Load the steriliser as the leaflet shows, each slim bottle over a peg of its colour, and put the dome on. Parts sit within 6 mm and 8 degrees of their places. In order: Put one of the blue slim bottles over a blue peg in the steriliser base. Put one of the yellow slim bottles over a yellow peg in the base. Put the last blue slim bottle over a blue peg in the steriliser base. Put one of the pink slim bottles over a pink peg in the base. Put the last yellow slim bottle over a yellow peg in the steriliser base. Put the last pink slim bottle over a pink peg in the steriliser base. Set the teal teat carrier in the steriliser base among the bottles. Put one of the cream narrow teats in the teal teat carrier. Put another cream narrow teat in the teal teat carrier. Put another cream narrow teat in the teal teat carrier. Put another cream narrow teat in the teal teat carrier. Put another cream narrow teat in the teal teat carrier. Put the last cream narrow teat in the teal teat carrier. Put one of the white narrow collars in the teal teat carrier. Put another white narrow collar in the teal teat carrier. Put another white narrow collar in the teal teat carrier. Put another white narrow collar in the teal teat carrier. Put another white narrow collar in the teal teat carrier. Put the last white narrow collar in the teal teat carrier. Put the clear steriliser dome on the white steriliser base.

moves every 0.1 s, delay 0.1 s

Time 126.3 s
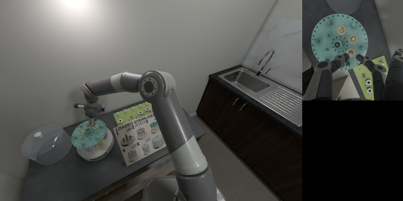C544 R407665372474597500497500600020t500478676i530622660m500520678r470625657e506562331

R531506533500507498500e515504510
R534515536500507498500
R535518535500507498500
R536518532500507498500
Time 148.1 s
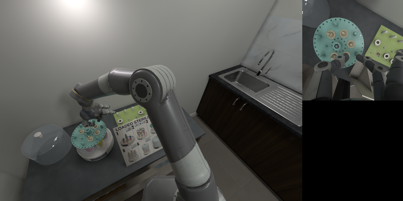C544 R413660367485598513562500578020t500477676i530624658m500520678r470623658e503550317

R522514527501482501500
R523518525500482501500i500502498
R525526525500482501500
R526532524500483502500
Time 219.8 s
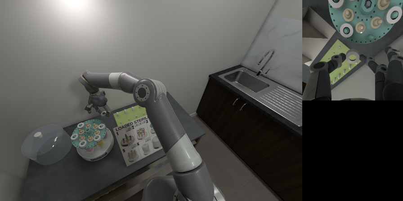C544 R415664386500600500407500538039t500468676i530601673m500530678r470601673e497575336

R468502487500495500500
R478504492500497500500
R487503496
R494501498500499501500
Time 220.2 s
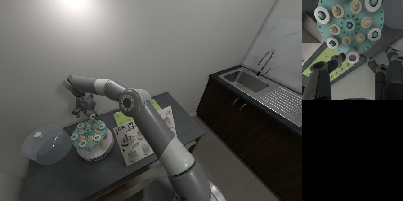C544 R400665380501600500405501531039t500468676i530601673m500530678r470601673e485582332

R497500499
hold
hold
hold
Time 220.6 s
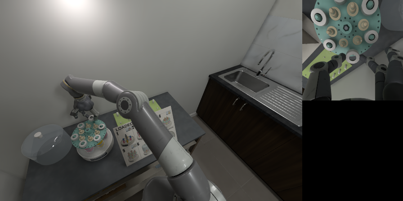C544 R398665379500600500405500530039t500468676i530601673m500530678r470601673e483584331

hold
hold
R501509499
R502518499
R501519500
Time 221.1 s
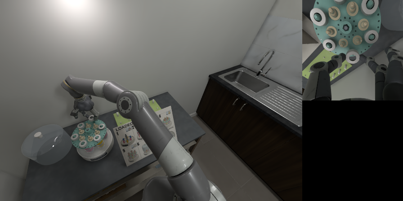C544 R398667379500600500405500530039t500468676i530601673m500530678r470601673e484584332

R500515500
R500510499
R500505499
R500503500
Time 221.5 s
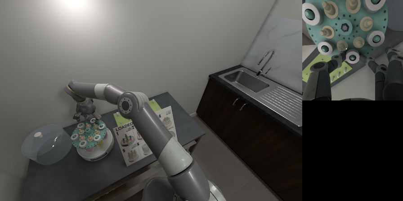C544 R398674379500600500405500530039t500468676i530601673m500530678r470601673e484586333

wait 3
Rt500502499m500496499
Rt500501500m500499500
Rt500498500m500502500
Rt500497500m500503500
Rt500496500m500504500
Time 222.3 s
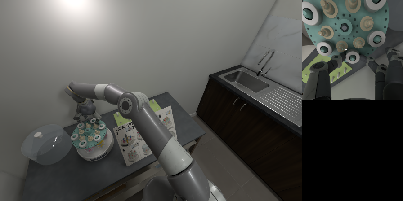C544 R398674379500600500405500530041t500467676i530601673m500532678r470601673e483587333

Rt500495500i500507496m500505500r500507496
Ri500514491r500515491
Rt500497500i500516490r500516490
Ri500514490r500515490
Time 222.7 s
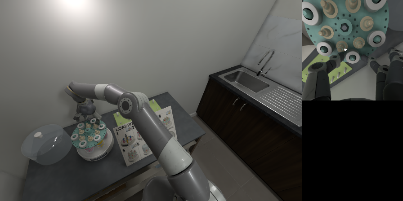C544 R398674379500600500405500530051t500463676i530609668m500536678r470610668e483587333

Ri500510492r500511492
R501496500i500508494r500507494
R501489500r500504497
R505481500500503500500i500503498r500503497
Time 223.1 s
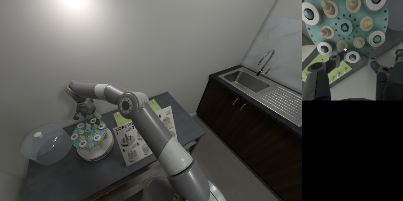C544 R398673379500600500405500530052t500462676i530623658m500537678r470622660e484586333

R512474499500508500500
R519473499499513500500r500502498
R523477500499516500500e523478503
R525483499498517501500
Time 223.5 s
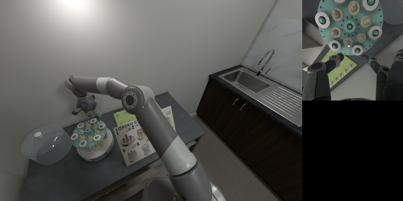C544 R404663379499600500410499544052t500462676i530625657m500537678r470625657e488578332

R526485499498518501500
R526485499498518501500
R525485499498518500500
R526486499499518500500
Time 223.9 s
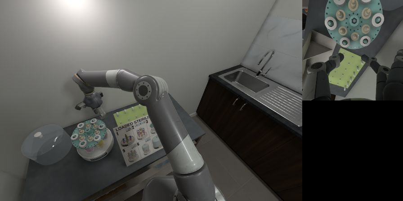C544 R415656378497600498426499567052t500462676i530625657m500537678r470625657e500568333

R526486499499518501500
R526485499499518501500
R526485499499518501500
R525486499499517501500
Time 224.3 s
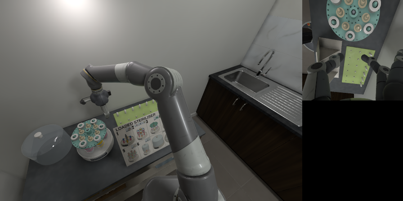C544 R427649378495600498448499585052t500462676i530624657m500537678r470625657e511558330

R526486499499517501500
R526486499499518501500
R526485499499518501500e521485488
R524486499499516501500
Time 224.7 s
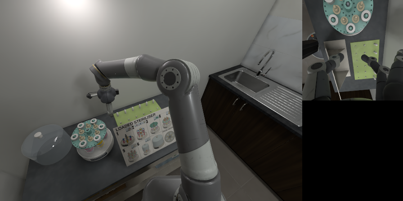C544 R438643377493600499473499596052t500462676i530624657m500537678r470625657e520549324

R520489500499514501500
R515492500500511500500
R509495499500507500500
R505497500499503500500
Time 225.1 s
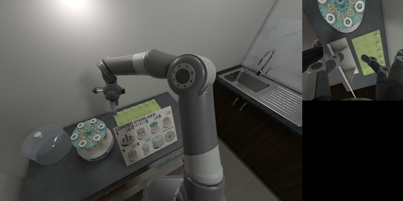C544 R446638377491600500493499600052t500462676i530624657m500537678r470625657e527543319

R503499500499501500500
R501499500500501500500
hold
hold
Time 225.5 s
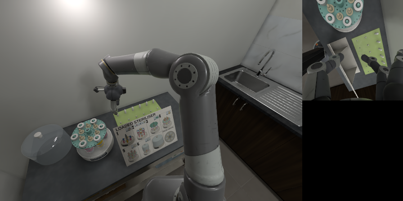C544 R447638377491600500496500600052t500462676i530624657m500537678r470625657e528542318

hold
hold
B500500495
B499500487
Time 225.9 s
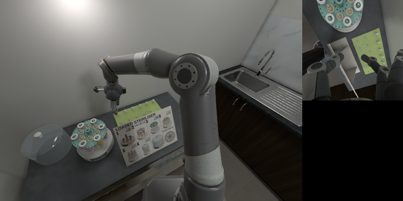C544 R447638377491600500496500600052t500462676i530624657m500537678r470625657e528542318

B498500478
R502500501 B497500469
B496500461
B495500454
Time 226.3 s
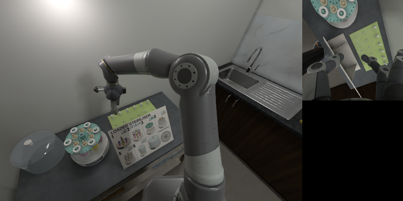C544 R448638377491600500496499600052t500462676i530624657m500537678r470625657e527542318

R501500500 B495500447
B494500440
B494500434
R501499500 B493500429
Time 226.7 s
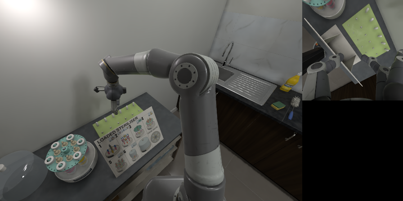C544 R448638377491600500496500600052t500462676i530624657m500537678r470625657e526542318

B493500426
B493501423
B492501422
B492501421
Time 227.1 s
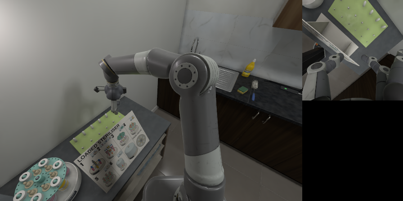C544 R448638377491600500496500600052t500462676i530624657m500537678r470625657e526542318

B492501421
B493501422
B493501424
B493501427
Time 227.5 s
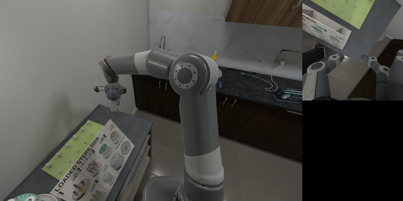C544 R448638377491600500496500600052t500462676i530624657m500537678r470625657e526542318

B493501432
B494500437
B495500443
B495500450
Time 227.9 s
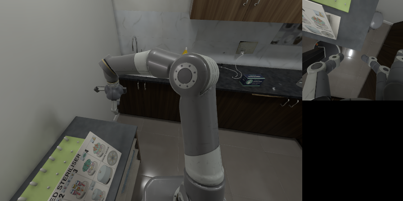C544 R448638377491600500496500600052t500462676i530624657m500537678r470625657e526542318

B496500457
R499500499 B497500464
B497500472
B498500481
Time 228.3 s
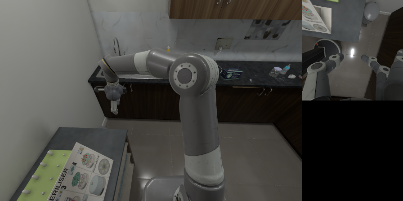C544 R447638377491600500496500600052t500462676i530624657m500537678r470625657e527542318

B499500491
R499500499 B498500498
R499500499 B493500500
B486500501
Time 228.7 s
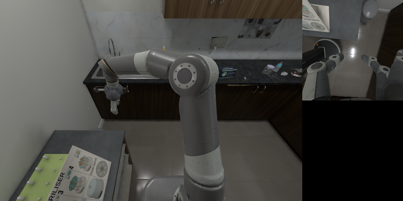C544 R447638377491600500496500600052t500462676i530624657m500537678r470625657e528542318

B477500501
B470500501
B463500501
B456500501
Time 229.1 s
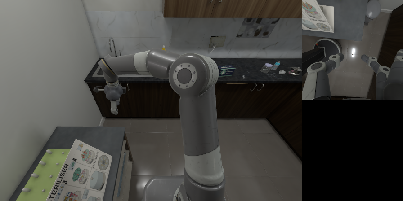C544 R447638377491600500496500600052t500462676i530624657m500537678r470625657e528542320

B450500501
B446500501
B442500501
B437500501
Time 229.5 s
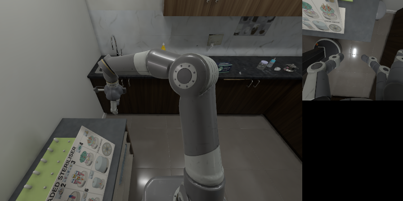C544 R447638377491600500496500600052t500462676i530624657m500537678r470625657e528542321

B434500501
B432500501
B431500501
B431500501
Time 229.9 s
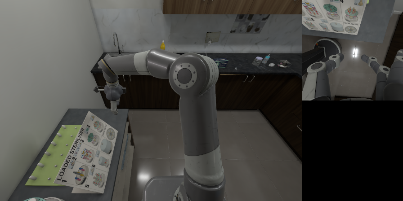C544 R447638377491600500496500600052t500462676i530624657m500537678r470625657e528542321

B432500501
B433500501
B435500501
B438500501
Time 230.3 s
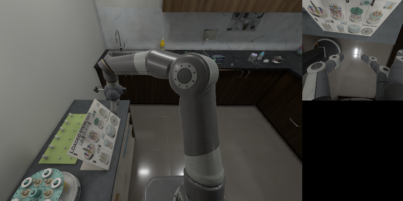C544 R447638377491600500496499600052t500462676i530624657m500537678r470625657e528542321

B442500501
B447500501
B453500500
B458500500
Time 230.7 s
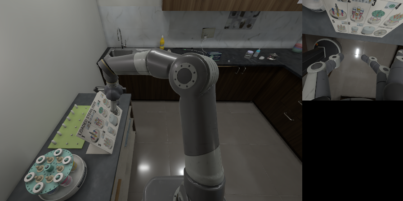C544 R447638377491600500496499600052t500462676i530624657m500537678r470625657e528542321

B465500500
B472500501
B479500501
B487500500
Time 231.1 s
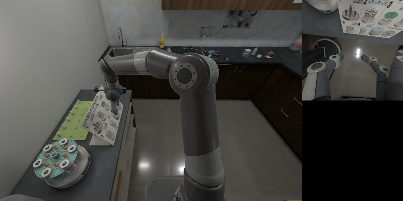C544 R447638377491600500496499600052t500462676i530624657m500537678r470625657e528542319

hold
B500500503
B501500510
B501500518
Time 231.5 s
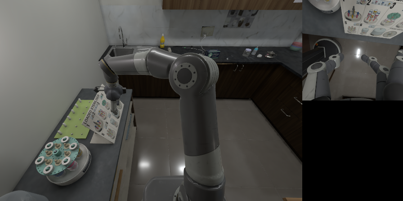C544 R447638377491600500496500600052t500462676i530624657m500537678r470625657e528542317

B502500526
R499500499 B503500534
B504500541
B504500547
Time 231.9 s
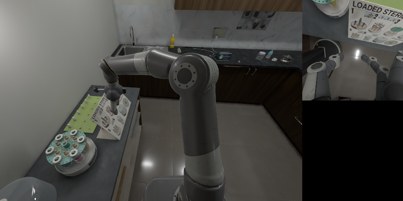C544 R447638377491600500496500600052t500462676i530624657m500537678r470625657e529542317

B504500554
B505500559
R499500499 B506501564
B506501569
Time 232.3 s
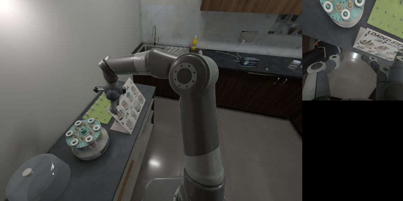C544 R447638377491600500496500600052t500462676i530624657m500537678r470625657e530542318

B506501573
B506501575
B506501577
B506501579
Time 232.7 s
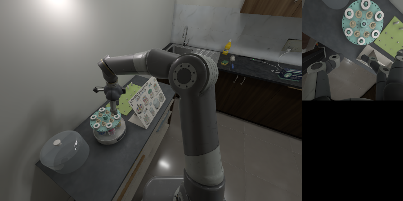C544 R447638377491600500496500600052t500462676i530624657m500537678r470625657e530542318

R500499500500499500500 B507501580
B507501580
R500500500 B507501579
B506501578
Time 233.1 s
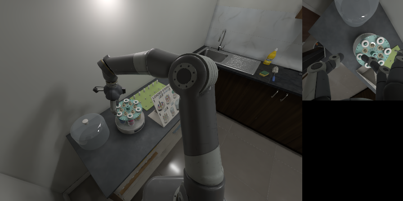C544 R447638377491600500495500600052t500462676i530624657m500537678r470625657e530543317

B506501576
B506501573
B506501568
B505501564
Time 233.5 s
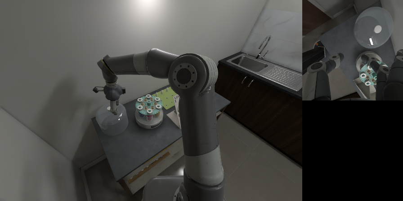C544 R447638377491600500495500600052t500462676i530624657m500537678r470625657e530542318

B504501560
B504501554
R501500500 B504501548
B503501541
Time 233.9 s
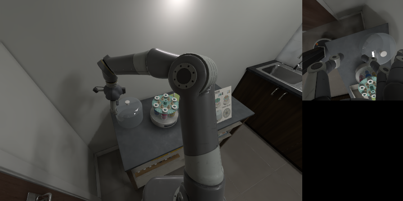C544 R447638377491600500495500600052t500462676i530624657m500537678r470625657e529542318

B502501534
R501499500500501500500 B502501527
B502501520
R501500501 B501501512
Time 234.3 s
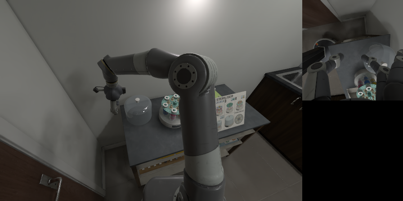C544 R447638377492600500495500600052t500462676i530624657m500537678r470625657e528542318

hold
hold
R501500500
hold
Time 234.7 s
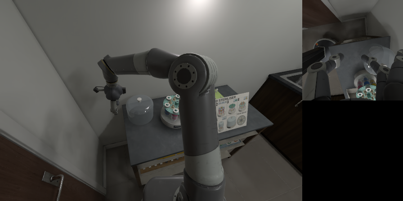C544 R447638377492600500496500600052t500462676i530624657m500537678r470625657e527542318

hold
R501500501 B500500500
R503503505500504500500t500498500m500502500
R506506511500508500500
R510509518500511500500
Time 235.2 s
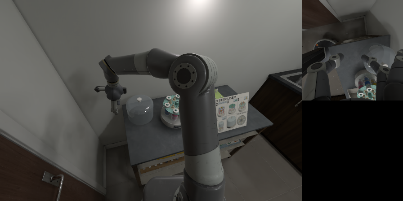C544 R448639379492600500500500600053t500461676i530624657m500537678r470625657e528543318

R513511524500515500500
R514513526500517500500
R514513526500517500500
R514513526501517500500
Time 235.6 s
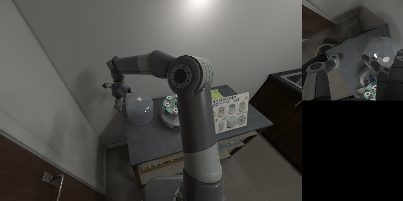C544 R454644389492600502523500597055t500460676i530624657m500538678r470625657e527546321

R514513526501517500500
R514513526501517500500
R514513527500517500500
R514513527500517500500
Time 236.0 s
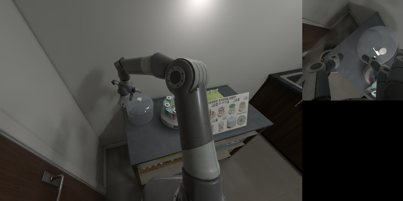C544 R460650401493600504548500588055t500460676i530624657m500538678r470625657e527550326

R514513526501518500500
R513513525501517500500e501513512
R513512525501517500500
R515513527501517500500
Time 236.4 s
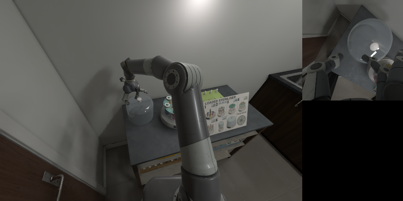C544 R467656413494600506570500571055t500460676i530624657m500538678r470625657e526556332

R514513526501517501500
R513513526500517501500
R514512525500516500500
R511511521501514500500
